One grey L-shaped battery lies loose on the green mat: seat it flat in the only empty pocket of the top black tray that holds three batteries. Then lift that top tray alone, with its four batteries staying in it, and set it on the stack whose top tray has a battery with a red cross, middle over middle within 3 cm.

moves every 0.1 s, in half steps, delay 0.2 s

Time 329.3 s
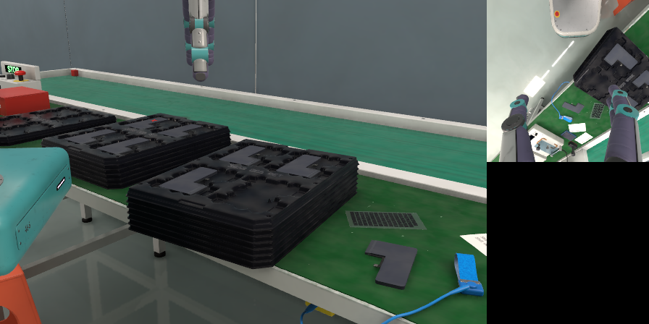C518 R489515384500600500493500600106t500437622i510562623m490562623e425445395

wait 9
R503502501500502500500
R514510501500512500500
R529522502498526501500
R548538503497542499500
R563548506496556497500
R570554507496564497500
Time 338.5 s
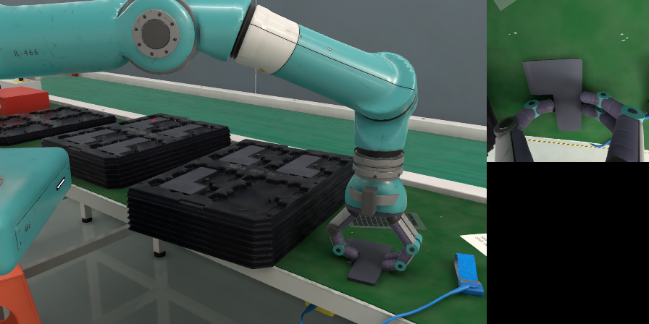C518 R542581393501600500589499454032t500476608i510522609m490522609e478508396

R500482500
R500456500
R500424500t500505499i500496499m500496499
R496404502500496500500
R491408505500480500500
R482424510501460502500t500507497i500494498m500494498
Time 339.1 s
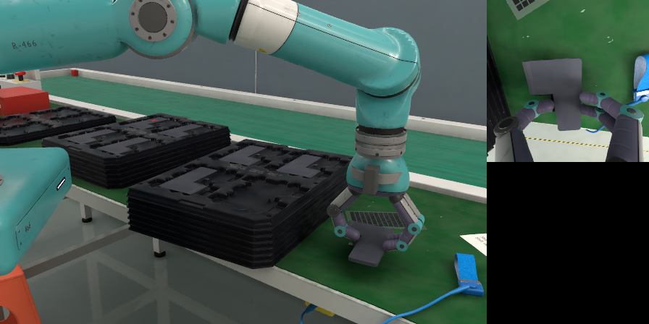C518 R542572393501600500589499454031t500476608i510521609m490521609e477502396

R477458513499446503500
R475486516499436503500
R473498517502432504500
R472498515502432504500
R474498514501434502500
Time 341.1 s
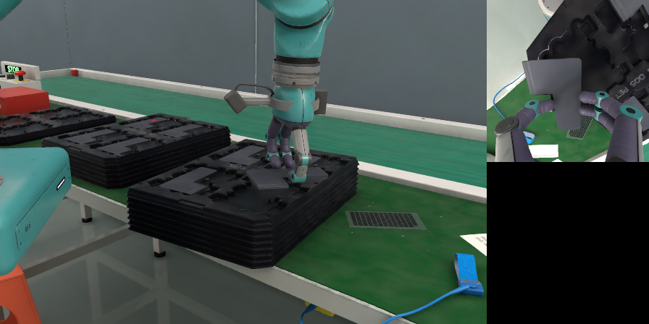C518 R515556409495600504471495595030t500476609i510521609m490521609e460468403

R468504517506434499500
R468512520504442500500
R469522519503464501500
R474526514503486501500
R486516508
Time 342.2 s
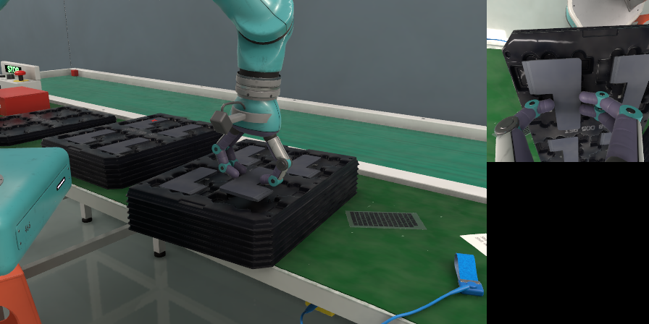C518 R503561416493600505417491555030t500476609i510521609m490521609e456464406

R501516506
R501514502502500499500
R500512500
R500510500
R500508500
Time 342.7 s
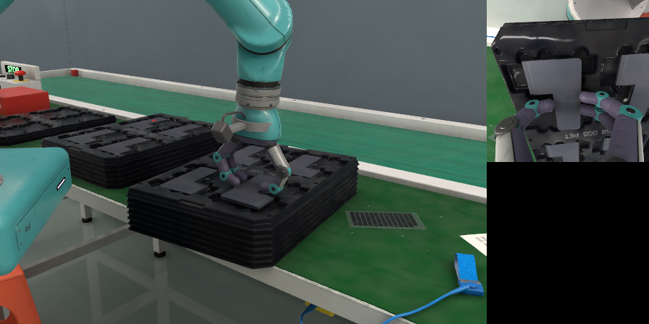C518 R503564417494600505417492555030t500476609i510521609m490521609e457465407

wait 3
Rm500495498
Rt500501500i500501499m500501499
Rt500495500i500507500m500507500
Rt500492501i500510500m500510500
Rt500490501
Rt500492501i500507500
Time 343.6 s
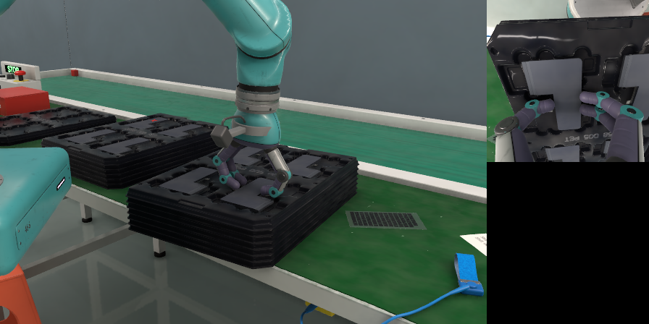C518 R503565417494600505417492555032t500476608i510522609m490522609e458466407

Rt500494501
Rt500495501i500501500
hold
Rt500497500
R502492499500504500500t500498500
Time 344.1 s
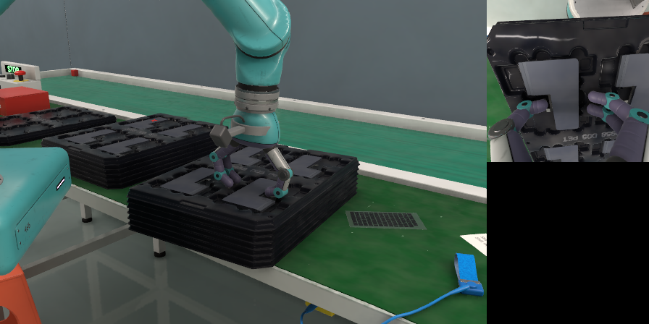C518 R503565417494600505417493555050t500467609i510531609m490531609e457466407

R502476499498510501500
R502472499496530502500t500501500
R502484499496562500500t500503500
R501496497493584499500
R501500497493590499500
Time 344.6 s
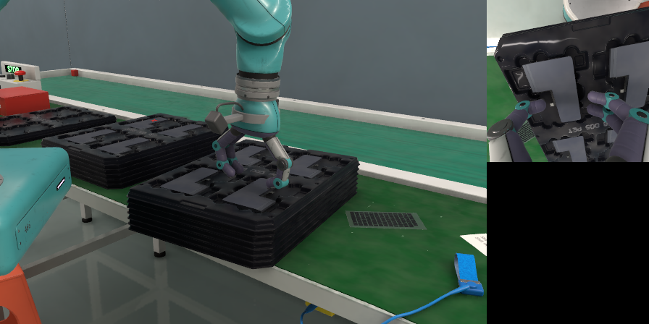C518 R504561417494600504423493564051t500465609i510531609m490531609e456464407

R502500499495592498500
R504498498495592498500
R503500496496590497500
R502504499496586497500
R500512500496566497500
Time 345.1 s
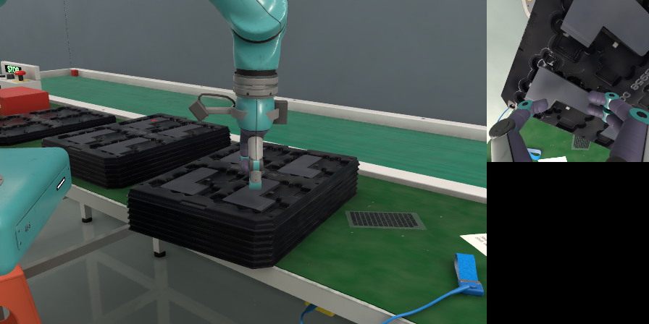C518 R504561417498600501506499600049t500468609i510531609m490531609e455463407

R500526500499532498500
R499530498
R501524497
R500514500
R500512500
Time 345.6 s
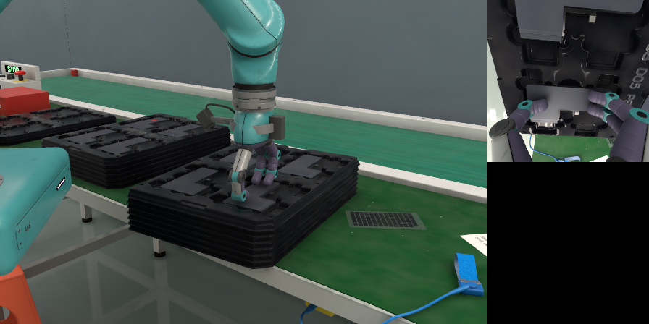C518 R504566416500600500543500590048t500468608i510531609m490531609e456465408

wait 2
R500492500t500501501i500500502m500500502
R501472506498502501500
R502454533500512500500m500500501
R501450564502524499500i500499500
R501464584502532499500i500500499m500500499
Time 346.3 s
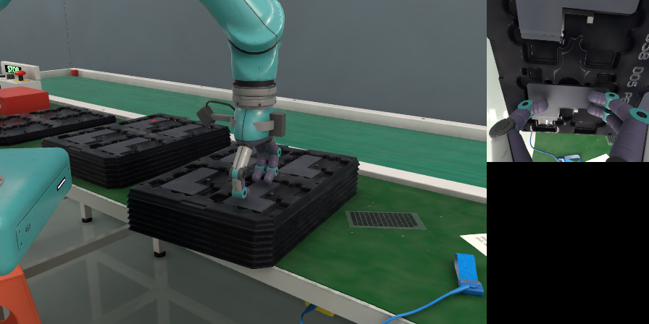C518 R505563417500600500544500590048t500468608i510531610m490531610e455464408

R501480589504534500500
R500492571504526500500
R501496547502518499500
R501498522
R499500507
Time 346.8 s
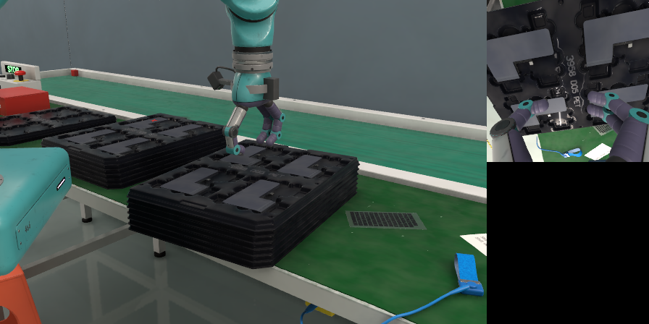C518 R505555436501600502564498577048t500469609i510531609m490531609e452463416

hold
hold
hold
R502520499
R504542498
R504546498
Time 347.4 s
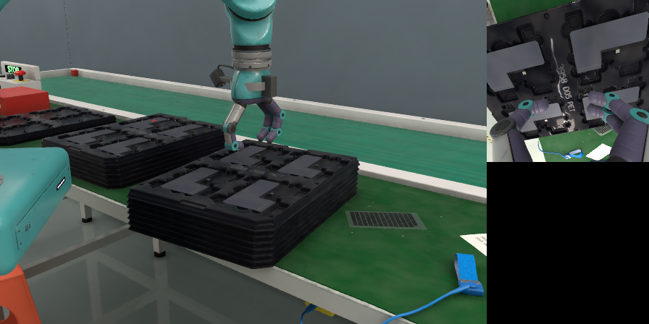C518 R505555440502600502568497573048t500469609i510531609m490531609e452463418

R502540499
R500532500
R500524500
R499514498
hold
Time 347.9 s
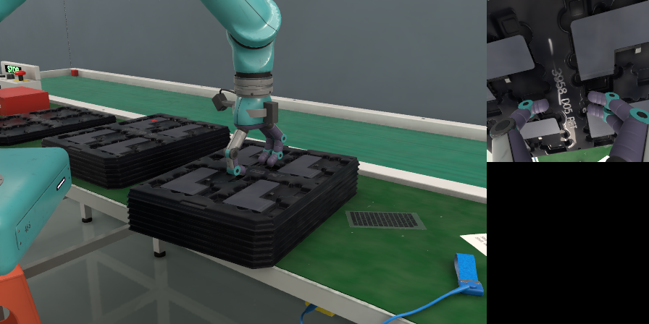C518 R505565440501600502568498573048t500469609i510531609m490531609e456468419

R500504500i500499500
Rt500499501
Rt500505501i500495500m500496500
Rt500506501m500495500
Ri500495500
Ri500501500m500495500
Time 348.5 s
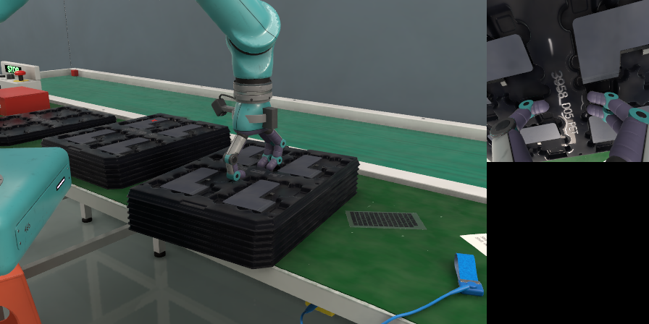C518 R505567440501600502568498573045t500471608i510529609m490530609e457469419

Rt500498500m500495500
Rm500495500
Rm500495500
Rm500495500
Rt500502501i500498500m500498500
Rt500509498i500492498m500494498
Rt500515495i500487496m500489495
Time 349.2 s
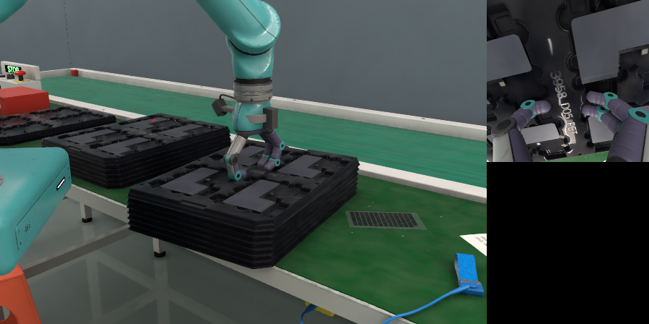C518 R505567440502600502568497573040t500472607i510529609m490523609e457469419

Rt500516494i500486495m500486494
Rt500517494
hold
hold
Rm500486494
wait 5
R500498500
R500490500
R500476500
R500462500
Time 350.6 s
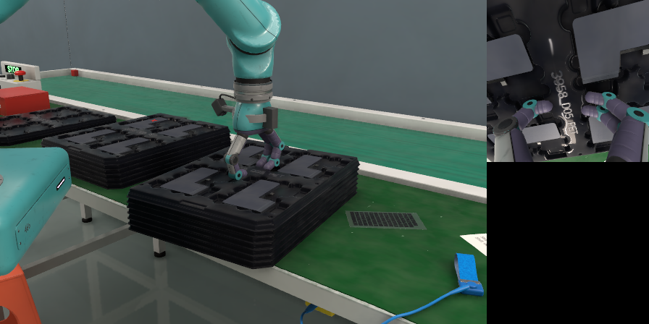C518 R505567440501600502568498573037t500474608i510527608m490523609e457469420

R500458500t500517491i500487496m500486495
R500460500
R500476500
hold
hold
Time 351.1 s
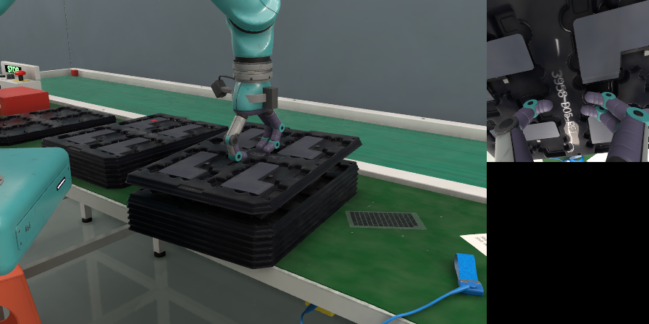C518 R505558440502600502568497573037t500474609i510527608m490522609e453465418

hold
R490498519
R481498540500502500500
R472498561
R465498574500502500500
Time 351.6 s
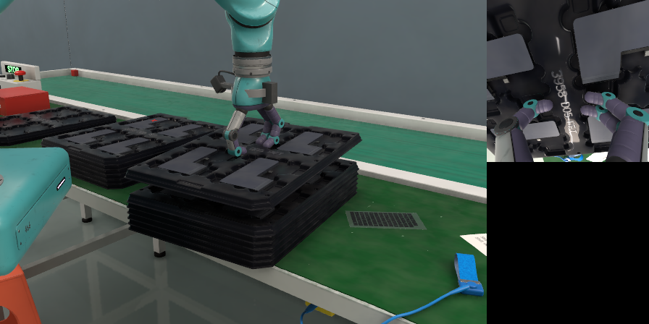C518 R504557442502600502568497573036t500474609i510527608m490522609e453464419

R463498578500504500500
R463498578500504500500
R460500577500504500500t500517490i500487497
R456500574
R452498570500502500500
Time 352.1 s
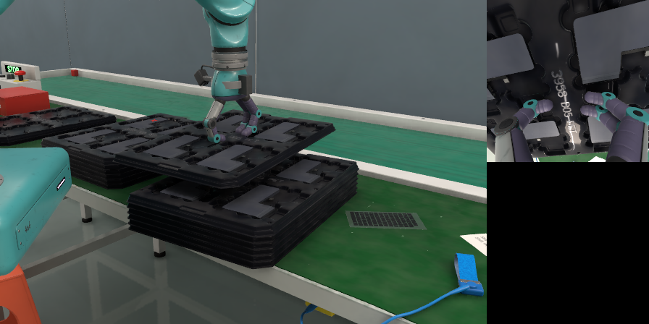C518 R495557461502600501570498571036t500474609i510527608m490522609e448465429

R448498567500504500500
R443498566500504500500
R438498562
R434498555500502500500
R432498551500504500500
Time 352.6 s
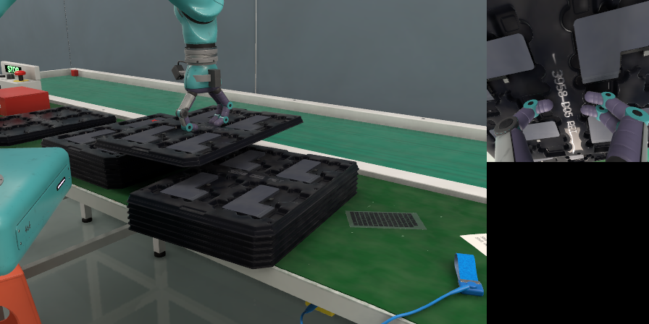C518 R483557479502600501573498569036t500474609i510527609m490522609e441467439

R431498549500504500500
R429498550500502500500
R429500550500502500500
R432502551500502500500
R434506555500502500500t500517489
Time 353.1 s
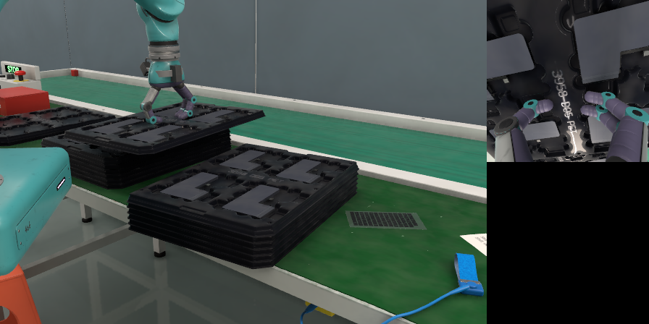C518 R462557496503600500575498567036t500474609i510527609m490522609e432468446

R441508558
R454508548
R467506536
R483502519
hold
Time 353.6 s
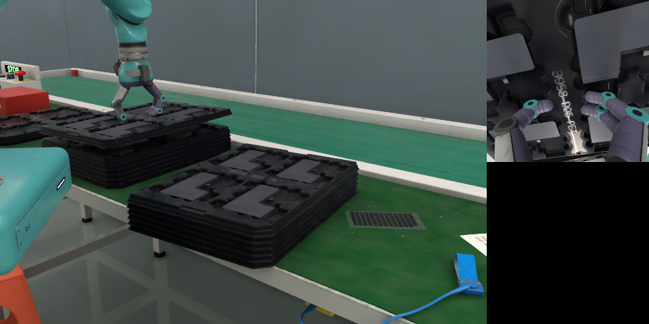C518 R446559510504600499576498565036t500474609i510527609m490523609e424473455

R502498499
hold
hold
hold
R499506498502500499500
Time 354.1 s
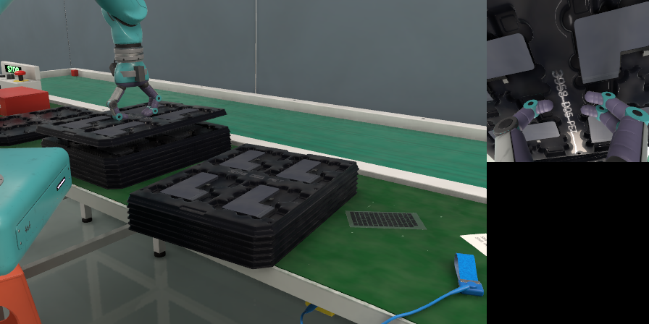C518 R444560513503600500575498566036t500474609i510527609m490523609e423475457

R497516499505500497500
R500516500
R502510499
R506506499
R509502500
R510502501
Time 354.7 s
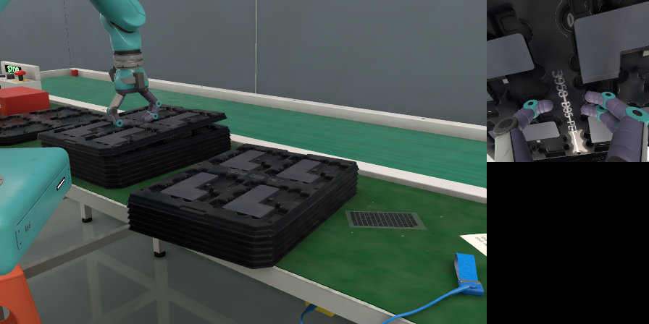C518 R444563513505600502575495565036t500474609i510527609m490523609e423475457

R509502500
R504508500
R500512500500498500500
R500508500
hold
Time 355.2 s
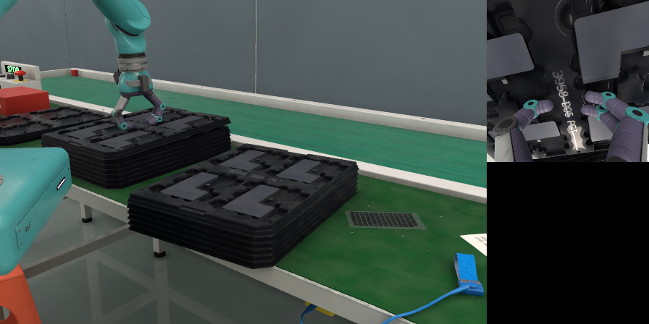C518 R446565513505600502575495565036t500474608i510527609m490523610e424477457

hold
R500502500t500509495i500493498m500493497
Rt500500501i500499500m500499500
Rt500498500i500501500m500501500
Rt500497500i500503500m500503500
Rt500496499i500504501m500505500
Rt500494500i500506504m500508500
Ri500504503m500508500
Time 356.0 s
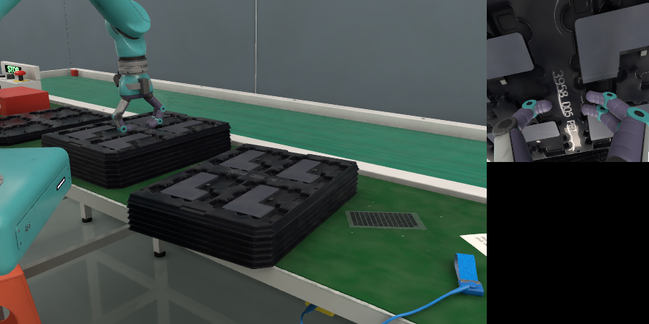C518 R446566513505600502575495566039t500473608i510529610m490524610e424477458

Rt500496501i500501500m500507500
Ri500500499
Rt500501501i500499500m500499500
Rt500505500i500497500m500495499
Rt500508499i500494499m500492498
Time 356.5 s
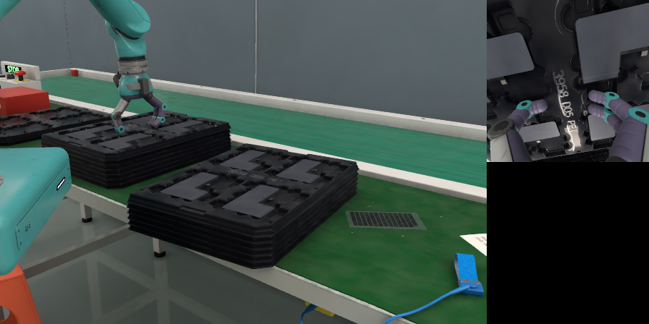C518 R446566513505600502575495566051t500467608i510532611m490532609e424477458

hold
Rt500506498i500494497m500494499
R499488498t500503499i500496497m500497500
R497468495t500501500i500497498m500499501
R494448481t500501500m500500501
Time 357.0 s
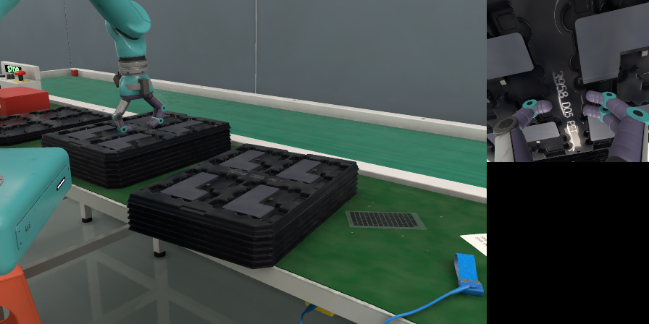C518 R446566513505600502575495566039t500473608i510529610m490526608e424477458

R487430459499500503500t500494501i500504501m500506501
R480418443
R474418432497500504500
R477428437497500504500
R483446452497500504500
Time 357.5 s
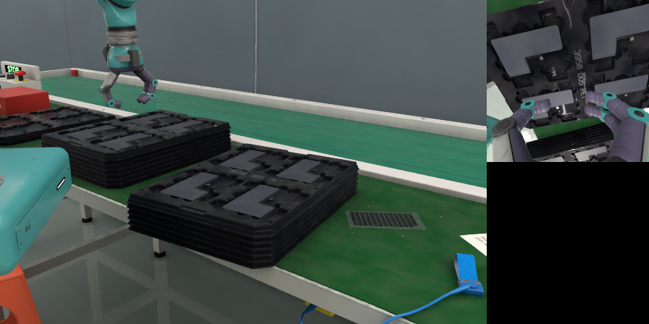C518 R443551505504600502575496566042t500471608i510528609m490527609e421465448

R491470471
R496488489
hold
hold
hold
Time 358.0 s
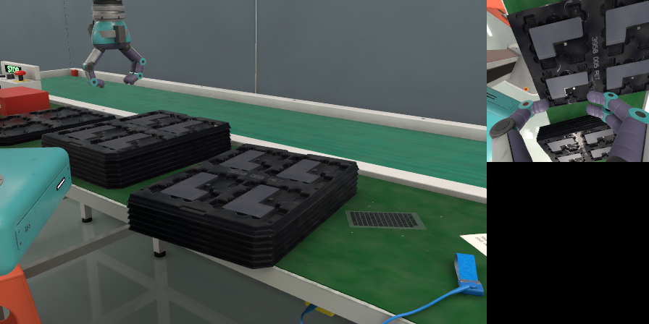C518 R439539494501600501575498566047t500469608i510530609m490530609e418455437

hold
hold
hold
hold
hold
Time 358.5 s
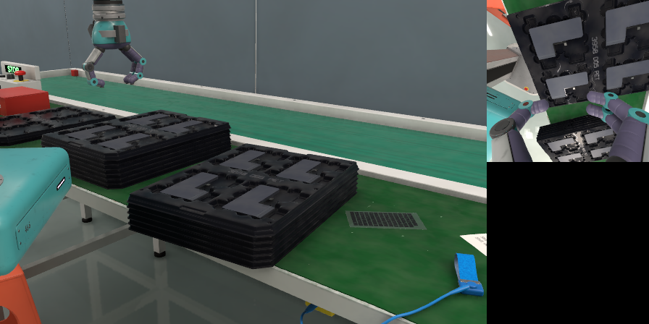C518 R439539494501600501575498566047t500469608i510530609m490530609e418455437

hold
hold
hold
hold
hold
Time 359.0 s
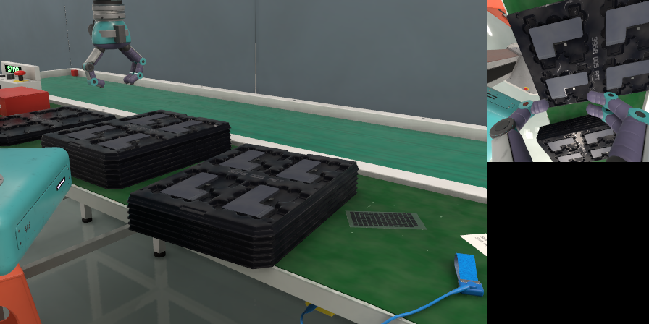C518 R439539494501600501575498566047t500469608i510530609m490530609e418455437

done
